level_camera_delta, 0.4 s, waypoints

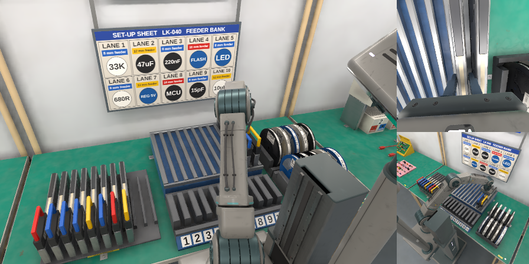R 179 726 982, 0 100 0, 96 0 29, 27. Base. Camera 827, 2 58 81, 100 -3 0

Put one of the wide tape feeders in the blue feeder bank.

R497421499 B500500500
